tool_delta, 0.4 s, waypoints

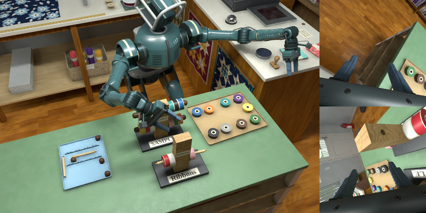R 49 962 802, 80 59 -11, -60 80 -9, 69. L 717 1027 1223, 19 86 -48, -72 -22 -66, 68. Base. Camera 1219, 0 73 69, 100 1 0

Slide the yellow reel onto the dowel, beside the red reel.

R413412587472497454500 L500501500500500500500 B500500500
